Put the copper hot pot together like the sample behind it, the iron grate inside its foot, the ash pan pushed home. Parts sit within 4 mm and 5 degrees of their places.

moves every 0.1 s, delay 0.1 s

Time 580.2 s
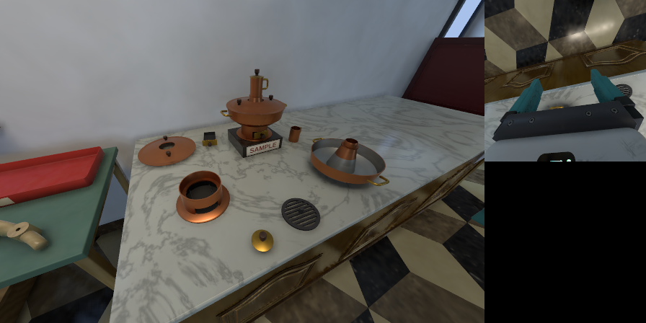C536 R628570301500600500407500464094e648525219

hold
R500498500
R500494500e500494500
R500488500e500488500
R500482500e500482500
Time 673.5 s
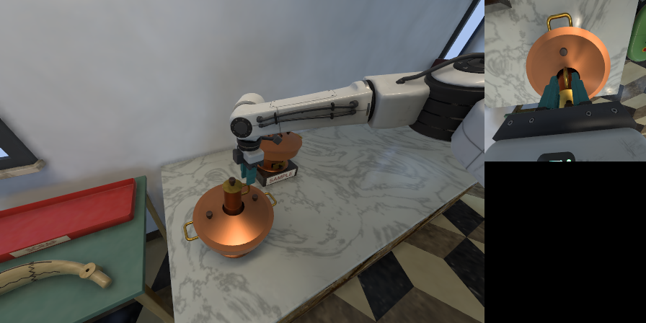C536 R504591351500600501546501411027e577514309

R530471480500500500540e532477483
R538480475500500500540e538479479
R540488473499500500540e543492478
R536494475e541506481
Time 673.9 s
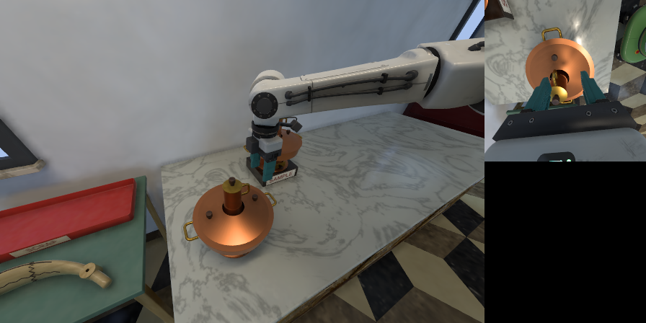C536 R515579344500600501546501411063e590505302

R531497479e534507483
R523499485
R515499490
R507500495
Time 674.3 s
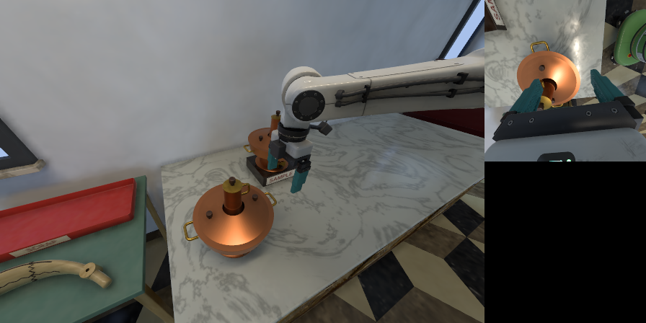C536 R528577335500600501546501411094e604506295

R503500498
hold
hold
hold
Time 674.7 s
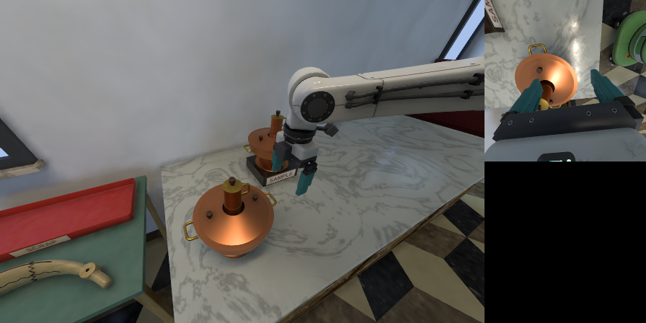C536 R531577334500600500546500411094e606506294

hold
hold
hold
hold
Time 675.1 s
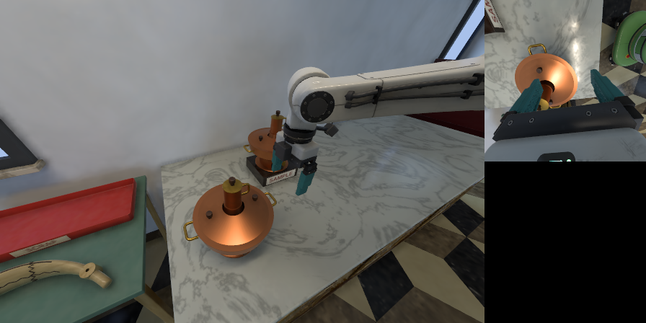C536 R530577334500600500546500411094e606506294

hold
hold
hold
hold
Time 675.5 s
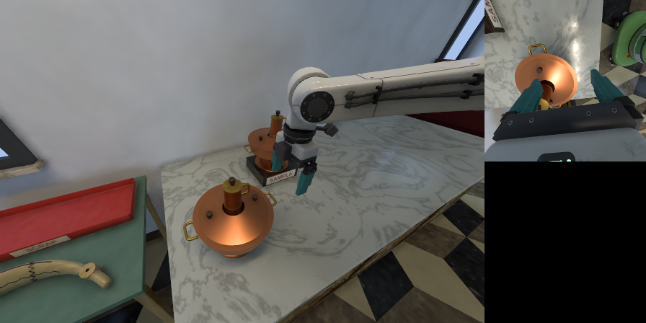C536 R530577334500600500546500411094e606506294

done
